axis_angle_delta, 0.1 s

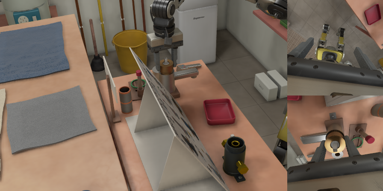R 411 -444 122, 0 0 -100, 89 -46 0, 48. L 279 17 364, 0 0 -100, 0 -100 0, 110. Base. Camera 1273 350 855, -55 -59 -59, -69 72 -8

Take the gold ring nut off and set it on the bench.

right position: 0.0 0.0 0.2; rotation: 0.00 0.00 1.00 27.0; gripper: 3.8
left position: 0.0 0.0 0.0
base: 0.0 0.0 0.0
